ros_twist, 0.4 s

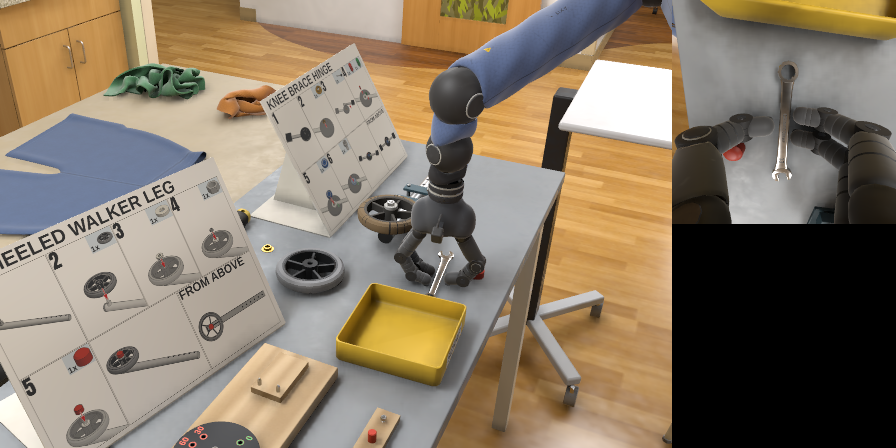R 656 -212 822, -1 0 -100, 94 35 -1, 20, tips 0 -23 157, 15 20 159, -15 19 159. Base. Camera 116 740 1585, 55 -66 -51, -77 -64 1

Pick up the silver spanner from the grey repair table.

twist: {linear: {x: 0.000, y: 0.000, z: 0.006}, angular: {x: 0.00, y: 0.00, z: 0.00}}
gripper: {position: 0.028}
thumb: {thumb_x: 0.000, thumb_y: -0.007, thumb_z: 0.003}
index: {index_x: 0.000, index_y: 0.014, index_z: 0.003}
middle: {middle_x: 0.000, middle_y: 0.017, middle_z: 0.003}
cmd_vel: {linear: {x: 0.000, y: 0.000}, angular: {z: 0.000}}
